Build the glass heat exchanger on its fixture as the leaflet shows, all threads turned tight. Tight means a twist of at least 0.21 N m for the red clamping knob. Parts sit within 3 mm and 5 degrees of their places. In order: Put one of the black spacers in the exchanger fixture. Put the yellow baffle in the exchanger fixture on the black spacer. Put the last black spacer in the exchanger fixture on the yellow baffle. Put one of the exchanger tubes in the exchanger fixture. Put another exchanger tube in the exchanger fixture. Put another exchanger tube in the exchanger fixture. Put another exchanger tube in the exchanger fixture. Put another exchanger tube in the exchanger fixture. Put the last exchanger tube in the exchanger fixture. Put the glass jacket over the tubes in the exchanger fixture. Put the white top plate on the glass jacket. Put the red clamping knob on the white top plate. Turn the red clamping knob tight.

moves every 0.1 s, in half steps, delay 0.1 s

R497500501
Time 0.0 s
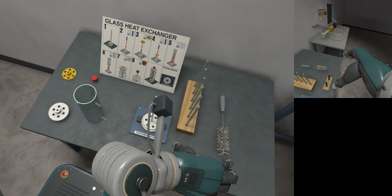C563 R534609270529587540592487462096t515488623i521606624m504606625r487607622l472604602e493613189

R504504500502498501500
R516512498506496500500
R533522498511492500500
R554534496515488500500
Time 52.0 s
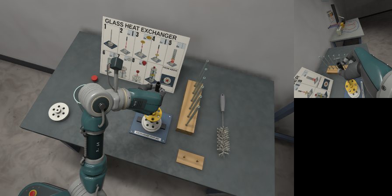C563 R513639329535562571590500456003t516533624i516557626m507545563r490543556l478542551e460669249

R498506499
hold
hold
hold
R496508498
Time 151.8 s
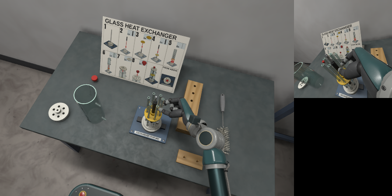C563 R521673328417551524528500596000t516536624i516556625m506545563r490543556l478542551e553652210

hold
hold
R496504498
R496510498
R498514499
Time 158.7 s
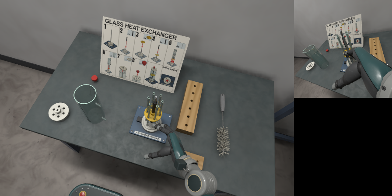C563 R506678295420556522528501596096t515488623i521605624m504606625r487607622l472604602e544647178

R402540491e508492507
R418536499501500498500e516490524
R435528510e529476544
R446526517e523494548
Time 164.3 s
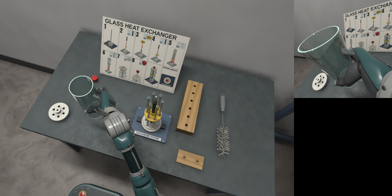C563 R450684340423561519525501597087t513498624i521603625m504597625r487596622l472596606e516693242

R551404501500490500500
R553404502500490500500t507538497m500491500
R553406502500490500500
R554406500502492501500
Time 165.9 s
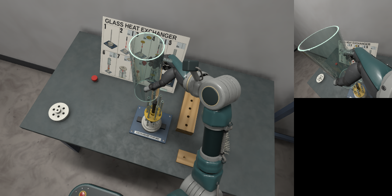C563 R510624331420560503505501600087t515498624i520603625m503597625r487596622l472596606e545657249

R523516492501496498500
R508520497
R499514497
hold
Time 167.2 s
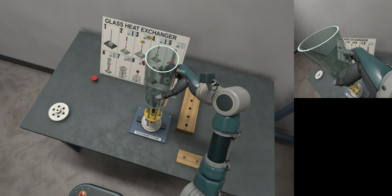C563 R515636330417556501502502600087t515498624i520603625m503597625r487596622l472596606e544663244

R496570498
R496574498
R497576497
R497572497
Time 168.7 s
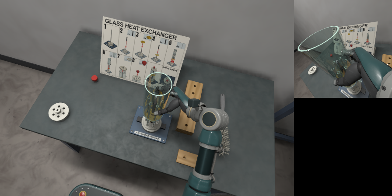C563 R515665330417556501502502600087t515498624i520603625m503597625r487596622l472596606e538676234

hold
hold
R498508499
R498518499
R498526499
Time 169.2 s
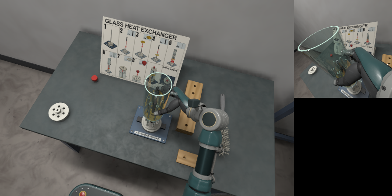C563 R515666330417556501502502600087t515498624i520603625m503597625r487596622l472596606e538677233

R498528499
R498534499
R499540497
R499556497i500489503m501491501
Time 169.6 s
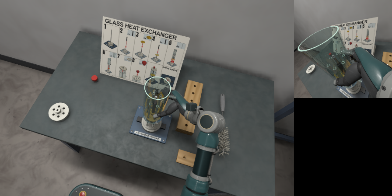C563 R515674330417556501502502600087t515498624i520603625m503597625r487596622l472596606e536680232

R497568497
R496568498
R498560499
R498544499
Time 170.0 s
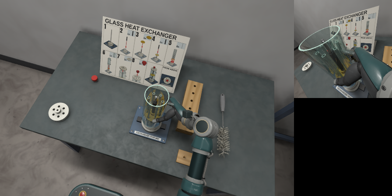C563 R515689330417556501502502600086t515499624i520604625m503598626r487596622l472596606e532684229

R497528497
R499520497
R499516497
R498508499
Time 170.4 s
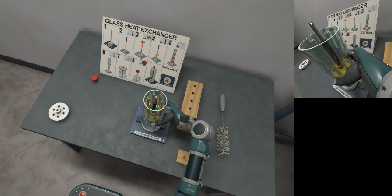C563 R515696330417556501503502600086t515499624i520604625m503598626r487596622l472596606e530686229

hold
R498498499498498499500
hold
hold
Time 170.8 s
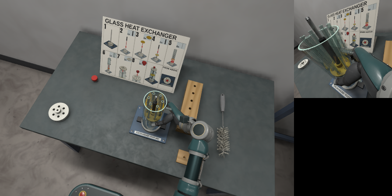C563 R515696330417556500502502600086t515499624i521604625m504598626r487596622l472596606e530685229

R496502498t502529499i499492502m501492500l500499501
Rt501510501i500497501m500497500l500500501
Rt500499500i500501500m500501500r500501500l500501500
R496500498t500499500m500502500r500502500
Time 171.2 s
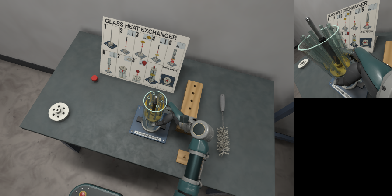C563 R515696330417556500502502600088t516498624i521604625m504598626r487596622l472596606e530686229

Rt500499500m500502500r500503500l500503499
R497500497500500500500t500499500m500503500r500503500l500503498
Rt500495500i500501500m500506500r500507500l500505497
Rt500491499r500507500l500507496
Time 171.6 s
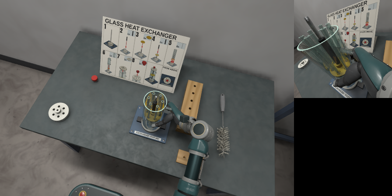C563 R515697330417556500502502600095t515494624i521605624m504602626r487601622l473597606e530686229

Rt500493499r500506500l499509495
Rl499506497
R500498500m500501500
R511496500
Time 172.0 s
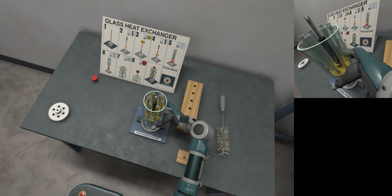C563 R515697330417556500502502600096t515487623i521606624m504606626r487607622l472604602e530686229

R524494499
R540492497
R555490497
R562488497
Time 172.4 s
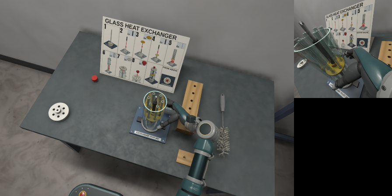C563 R524695330417556500502502600096t515488623i521606624m504606626r487607622l472605602e533683231

R560488496
R545490497
R531494498
R514496497
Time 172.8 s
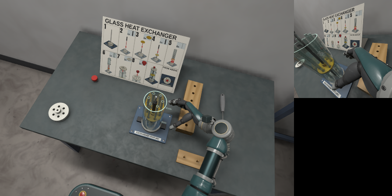C563 R535694330417556500502502600096t515487623i521606624m504606626r487607622l472605602e536679234

hold
R496498498
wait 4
Rm500498500
Ri499500500m500481498r500489501l500497502
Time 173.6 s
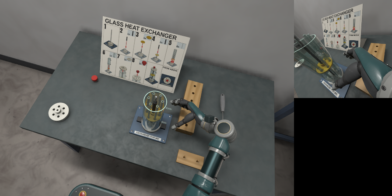C563 R535694330417556500502502600096t515487623i521606624m504606626r487607622l472605602e536678235

Ri496500500m501451483r501457494l502475507
Ri495500500m502444459r502440471l506446497
Rm502462454r502449447l507439468
Ri498500500m502486468r502477453l504463452
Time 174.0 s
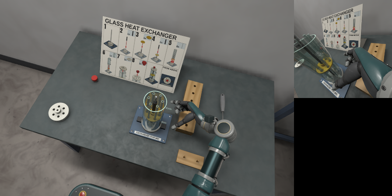C563 R535694330417556500502502600074t515487623i516605624m505546588r489545593l477550598e536678235

Rr501495474l502489463
Rm500499496r500500493l500500487
Rt500501500r500500498l501501496
R497490497t500506502i500495502
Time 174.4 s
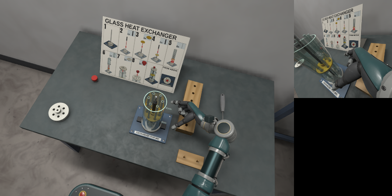C563 R535694330417556500502502600072t515488623i515605624m506544575r490540567l478538562e536678235

R496476494t500511502i500489502
R496456488501500498500t500515501i500489501l500500499
R496434483i500488500
R496414479501498498500t500509499i500490499
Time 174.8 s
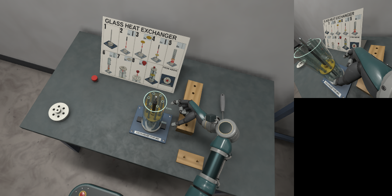C563 R535685328418557501502502600050t515503625i515592626m506544575r490540566l479539560e538677232

R494402478501498498500t500510500i500488500
R493396475502498496500t500514500i500488500
R493394474t500512500i500488500
R493396475501498498500t500510500i500495500
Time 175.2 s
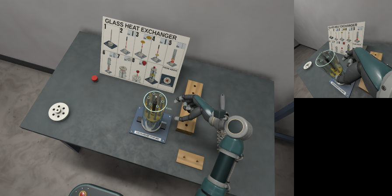C563 R534660322419559500501501600027t515518624i516575625m506544575r490540566l478539560e543670230

R490398477501498498500t500501500i500495500
R480410479501498498500t500501500
R469428481499498497500t500502499i500496499m500500499r500500499
R451450487501500498500t501514497i501487497m500500497r500500497l500500498
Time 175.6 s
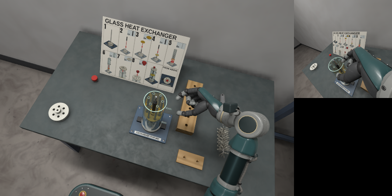C563 R531644318420560499499501600023t515520624i516572625m506543574r490540566l478539560e547663231

R434472493501500498500t500502500i500498500m501500500r500500499l501500500
R417492497t500509499i500491499m500500499r500500499l501500499
R405506500500498500500t499494501i499507501m500500502r500500502l500500501
R395516503i499506501r500500501
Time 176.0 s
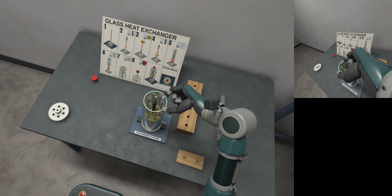C563 R514641317421561499499501600012t515528623i516565624m506543573r490540565l479539559e546665231

R393518504501500498500l500500501
R393518502
R393518502
R392518501
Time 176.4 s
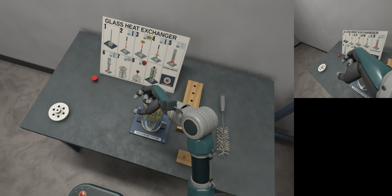C563 R491645318422562498499501600021t515521624i515572625m506543575r490540566l478539560e542671233

R391518503
R393516504501498498500e474526537
R393518502e467528543
R393518502
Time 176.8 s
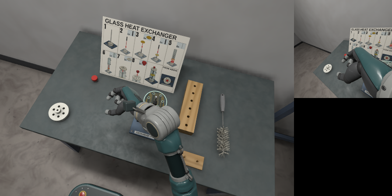C563 R465650318422563498498501600021t515521624i515572625m506543575r490540566l478539560e536676241

R393518502
R397522503
R402528508501500498500
R410540515
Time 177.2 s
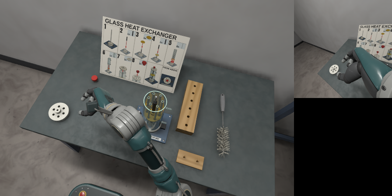C563 R446655319423563497498501600021t515521624i515572625m506543575r490540566l478539560e526681252

R418554521502498496500
R429568525
R439578529502500496500
R445584534502498496500
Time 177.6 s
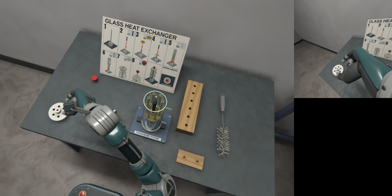C563 R430669325424565497496501600021t515521624i515572625m506543575r490540566l478539560e515688255

R447586535500498496500
R447586535500500496500
R447586535500500496500
R449586535502498494500
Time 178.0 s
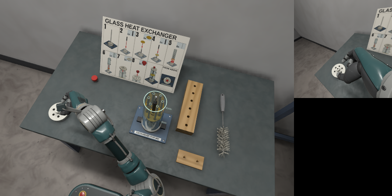C563 R418688332426567495495501600021t515521624i515572625m506543575r490540566l478539560e505693255

R448586537
R452582534500500496500
R456574529500500496500
R467556523
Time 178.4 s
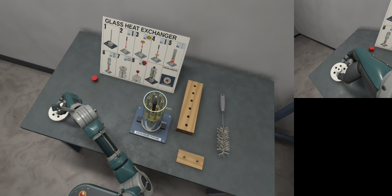C563 R408706340428570495493501600021t515521624i515572625m506543575r490540566l478539560e496696257

R477538514501500498500
R488522508
R494508504
hold
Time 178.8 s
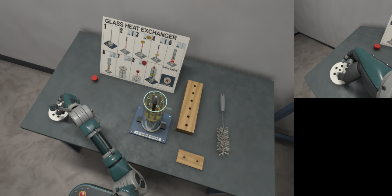C563 R404711342429570495493501600021t515521624i515572625m506543575r490540566l478539560e492697257

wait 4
R501502498
hold
R498500499
hold
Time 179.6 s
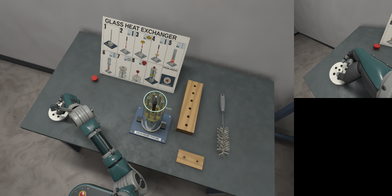C563 R405711342429570495493501600021t515521624i515572625m506543575r490540566l478539560e493697257

hold
R494510498
R490522498
R486530497
R486532497
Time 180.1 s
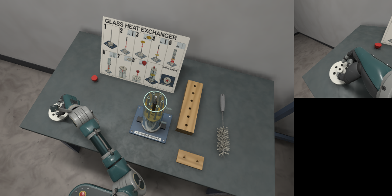C563 R403715342429570495493501600021t515521624i515572625m506543575r490540566l478539560e491698256

R486528497
R488524497
hold
R498504499
